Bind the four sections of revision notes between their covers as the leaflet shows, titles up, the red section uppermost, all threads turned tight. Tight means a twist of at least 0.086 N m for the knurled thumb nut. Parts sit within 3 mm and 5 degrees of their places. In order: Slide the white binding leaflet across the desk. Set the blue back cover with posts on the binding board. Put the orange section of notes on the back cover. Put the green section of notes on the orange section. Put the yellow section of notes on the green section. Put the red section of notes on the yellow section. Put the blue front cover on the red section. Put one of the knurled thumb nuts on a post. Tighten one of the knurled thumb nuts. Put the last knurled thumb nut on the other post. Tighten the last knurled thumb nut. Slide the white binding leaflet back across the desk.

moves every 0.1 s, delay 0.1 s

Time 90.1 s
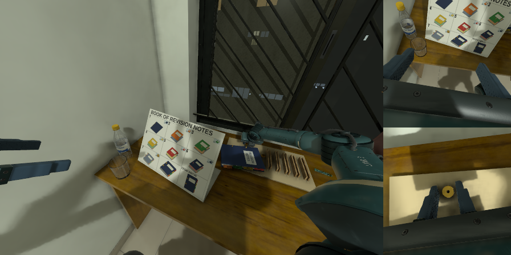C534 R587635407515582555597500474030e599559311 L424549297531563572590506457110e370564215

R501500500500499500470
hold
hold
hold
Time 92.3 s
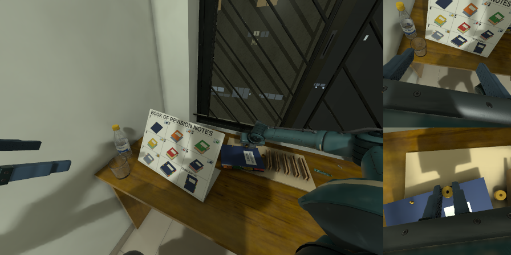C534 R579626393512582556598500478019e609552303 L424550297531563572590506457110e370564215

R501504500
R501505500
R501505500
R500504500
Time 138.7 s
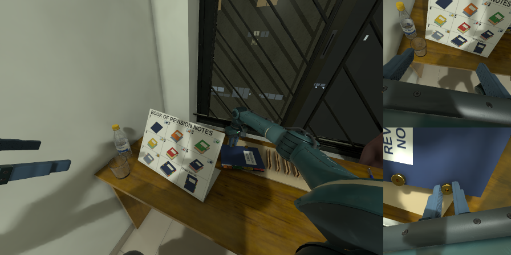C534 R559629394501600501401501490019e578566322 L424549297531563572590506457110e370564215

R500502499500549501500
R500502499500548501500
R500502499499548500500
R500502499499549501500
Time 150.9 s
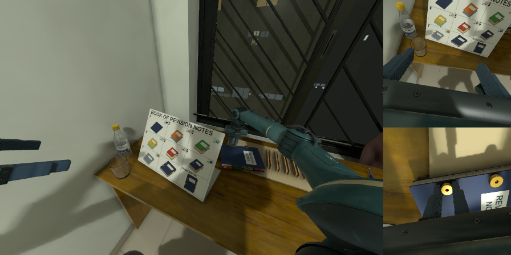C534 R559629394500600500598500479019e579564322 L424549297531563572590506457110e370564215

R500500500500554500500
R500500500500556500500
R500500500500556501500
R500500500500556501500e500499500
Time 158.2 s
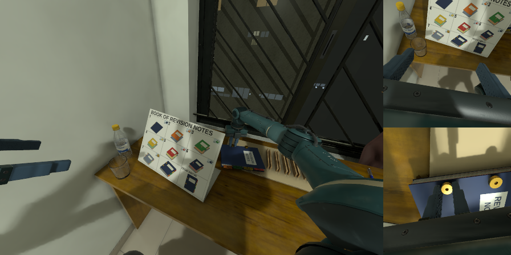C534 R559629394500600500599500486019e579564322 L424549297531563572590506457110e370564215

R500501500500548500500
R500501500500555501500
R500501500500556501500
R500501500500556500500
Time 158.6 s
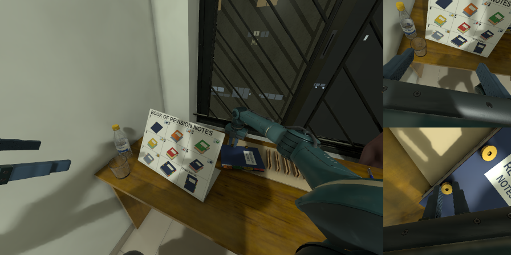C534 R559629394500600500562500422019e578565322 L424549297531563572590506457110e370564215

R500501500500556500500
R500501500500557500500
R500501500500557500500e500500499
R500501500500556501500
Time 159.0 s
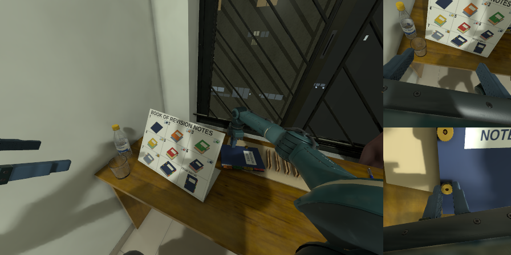C534 R559629394501600500485500401019e578566322 L424549297531563572590506457110e370564215

R500501500501556501500
R500500500500556500500
R500500499500556500500
R500500499500556500500
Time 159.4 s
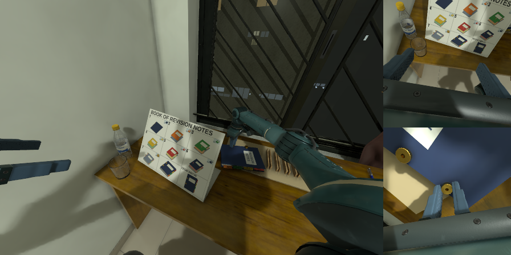C534 R559628394500600500417501444019e578567321 L424549297531563572590506457110e370564215

R500500499500556500500e500500500
R500500500500555501500
R500500500500556501500
R500500500500557501500
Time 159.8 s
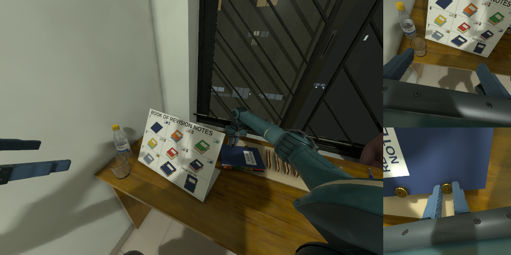C534 R559629394501600500401501513019e578567321 L424549297531563572590506457110e370564215

R500500500500556501500
R500500500500556501500
R499500500501556500500
R499500500501556500500e501501499
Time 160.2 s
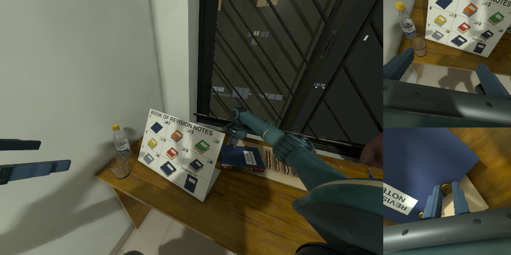C534 R559629394501600500451500587019e577569321 L424549297531563572590506457110e370564215

R499500500500555501500
R499500500500556501500
R499500500501556500500
R499500500501555500500
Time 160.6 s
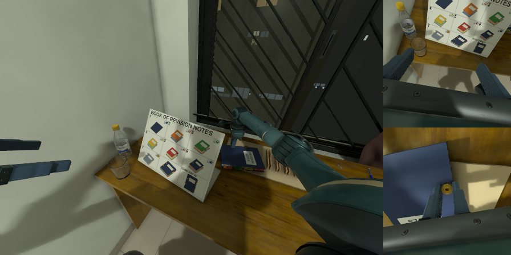C534 R559629394501600500531500595019e576570321 L424550297531563572590506457110e370564215

R499500500501553501500
R499500501500541501500
R499500501500527500500e500498500
R500500501500514500500
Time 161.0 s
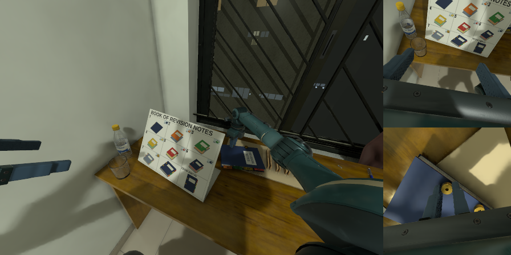C534 R559629394500600500580500560019e575571321 L424549297531563572590506457110e370564215

R500500500
hold
hold
R500500500500491500510
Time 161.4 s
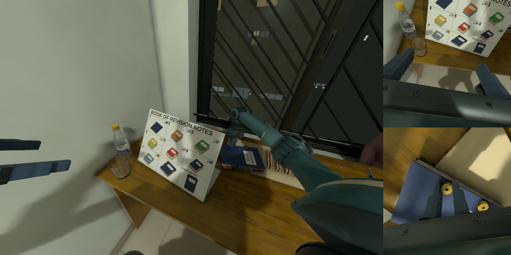C534 R559629394500600500582500557019e576571321 L424549297531563572590506457110e370564215

R500501500500481500500
R500501500500465500500
R501500500500452500500
R501499500500445500500
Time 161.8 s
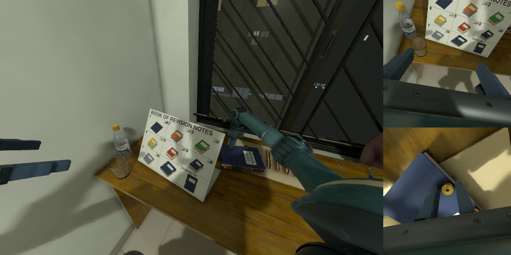C534 R559629394500600500555500583029e576571321 L424549297531563572590506457110e370564215

R500500500500444500500
R500500500500444500500
R500500500500444500500
R500500500500444500500
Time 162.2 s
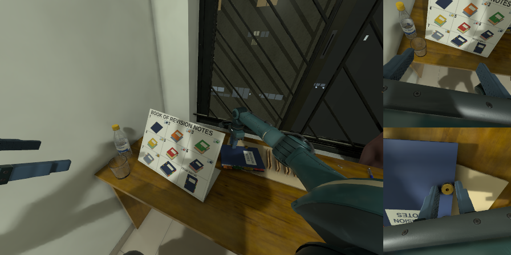C534 R559629394500600500467500594029e577570321 L424549297531563572590506457110e370564215

R500500500500444500500e502495502
R500500501500444499500
R500500501500443499500
R500500500500444500500
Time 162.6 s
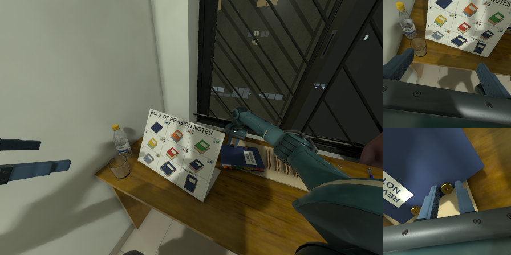C534 R559629394501600500408501539029e577568321 L424549297531563572590506457110e370564215

R500500500500444500500
R500500500500444500500
R500500500500444499500
R500500500500444499500e502494501
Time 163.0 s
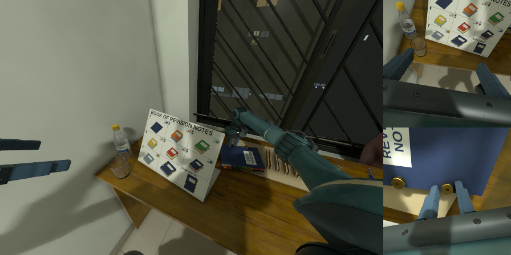C534 R559629394500600500409501459029e578567321 L424549297531563572590506457110e370564215

R500500500500444500500
R500500500499444500500
R500500500500444499500
R499500500500444500500
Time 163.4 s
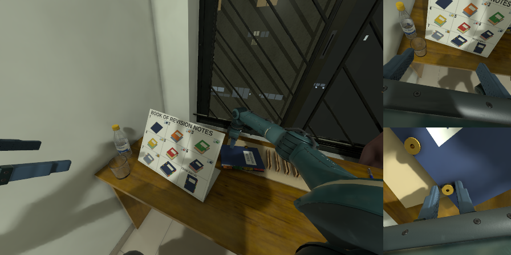C534 R559629394500600500468500405029e578566321 L424550297531563572590506457110e370564215

R500500500500444500500
R500500500500444500500
R500500500500445499500
R500500500500445499500
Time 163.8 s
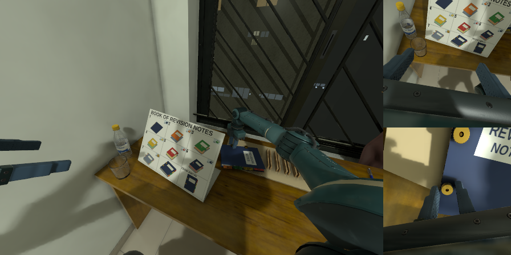C534 R559629394500600500539500408029e578566322 L424550297531563572590506457110e370564215

R500500500500443500500e502495501
R500500500500444500500
R501499500500447500471
R500500500500459500500
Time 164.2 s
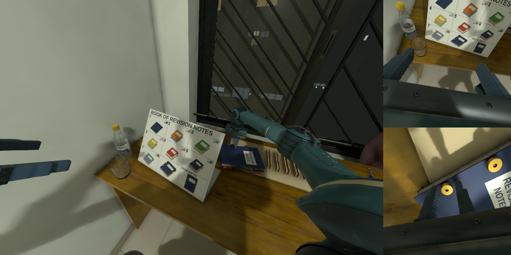C534 R559629394500600500597500474023e579564322 L424549297531563572590506457110e370564215

R501500500500473500500
R500501500500486500500
hold
hold
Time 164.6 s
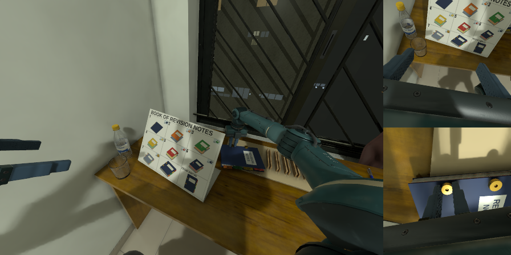C534 R559629394500600500600500500019e579564322 L424549297531563572590506457110e370564215

R500501500500509500500
R500501500500519500500
R500501500500535500500
R500501500500548500500
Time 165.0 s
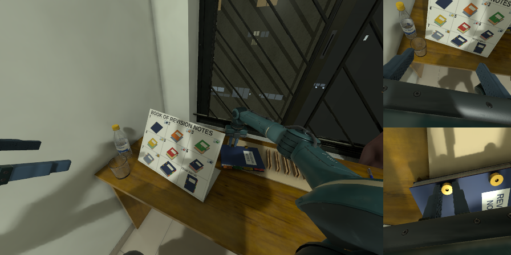C534 R559629394500600500596500472019e578564322 L424549297531563572590506457110e370564215

R500501500500555500500
R500501500500554500500
R500501500500541500500e501499499
R500501500500527500500
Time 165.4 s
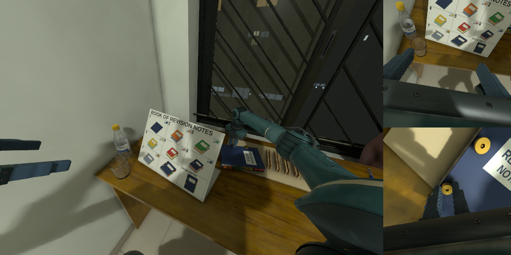C534 R559629394501600500553500415019e578565322 L424549297531563572590506457110e370564215

R500501500500520500500
R500501500500519500500
R500501500500518500500
R500501500500521500500
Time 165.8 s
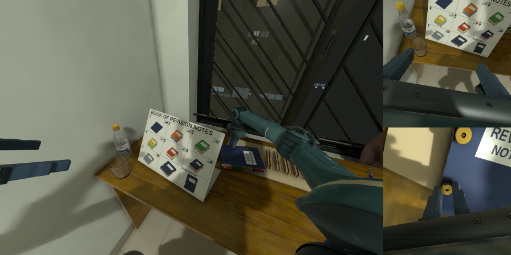C534 R559629394501600500527500404019e578565322 L424549297531563572590506457110e370564215

R500501500500534501500
R500501500501547501500
R500501500501554500500
R500501500500556500500
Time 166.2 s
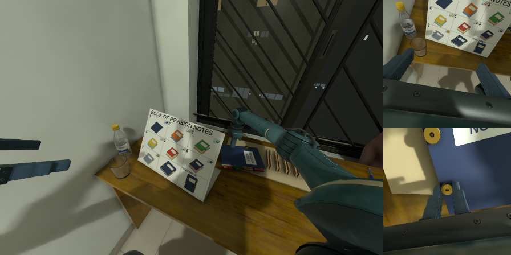C534 R559629394500600500465500406019e578566321 L424549297531563572590506457110e370564215

R500501500500556500500e499499501
R500501500500556500500
R500501500500556501500
R500501500500556501500
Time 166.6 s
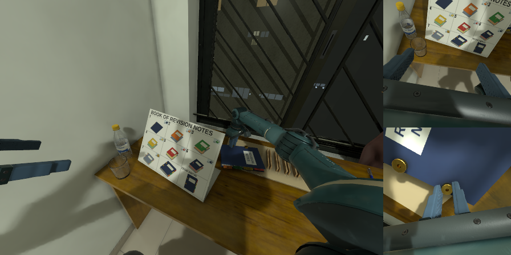C534 R559629394501600500407501462019e578567321 L424549297531563572590506457110e370564215

R500501500500556501500
R500501500500556500500
R500500500500556500500
R500500500500556501500
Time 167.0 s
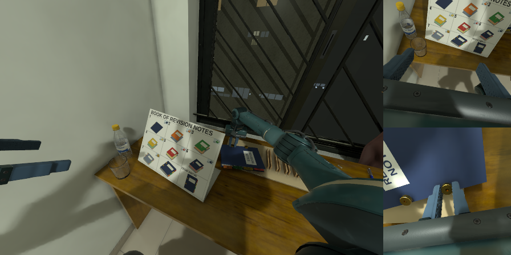C534 R559629394501600500409501542019e577568321 L424549297531563572590506457110e370564215

R500500500500557501500e500501500
R500500500500554500500
R500500500501541500500
R500500500501527500500
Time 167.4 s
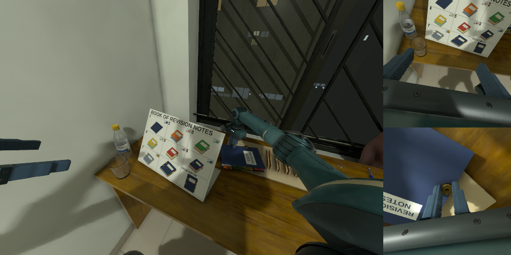C534 R559629394501600500461500592019e577569321 L424549297531563572590506457110e370564215

R500500500500489500500
hold
hold
hold
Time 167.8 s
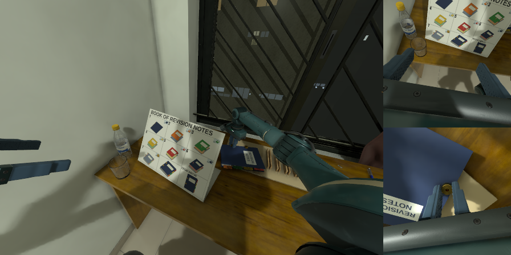C534 R559629394500600500453500588019e577569321 L424549297531563572590506457110e370564215

hold
R500500500499508500500
R500500500499516500500
R500500500500520500500
R500500500500519500500
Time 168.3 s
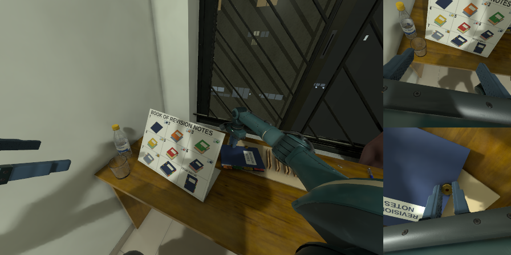C534 R559629394500600500466501594019e576569321 L424549297531563572590506457110e370564215

R500500500500512500500
R500500500500505500500
hold
hold
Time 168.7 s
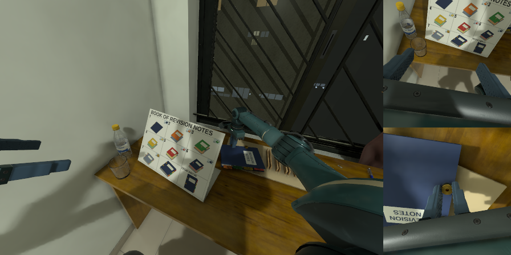C534 R559629394500600500480500598018e576569321 L424549297531563572590506457110e370564215

hold
hold
R500501500
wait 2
R500501500500508500500
R500501500500516500500
R500501500500520500500
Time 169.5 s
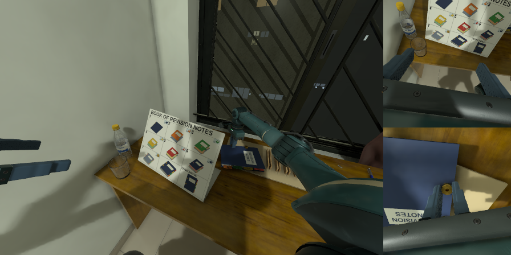C534 R559629394500600500490500600019e576570321 L424549297531563572590506457110e370564215

R500501500500519500500
R500501500500512500500
R500501500500505500500
hold
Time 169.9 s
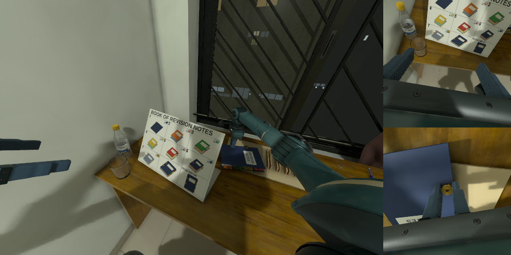C534 R559629394500600500508500600019e576570321 L424549297531563572590506457110e370564215

hold
R500501500500501500511
hold
hold
R500500500500500500500
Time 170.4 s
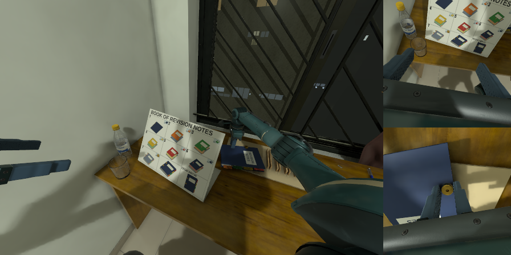C534 R559629394500600500509500600030e576570321 L424549297531563572590506457110e370564215

R500495500500500500503
R500488500
R500486501
hold
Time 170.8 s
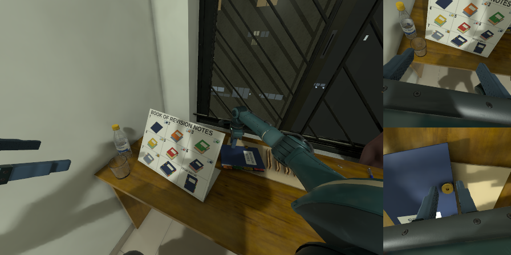C534 R559627394500600500509500600033e576570321 L424549297531563572590506457110e370564215

Re496506499
Re493510498
Re493510498
R498493494501500501503
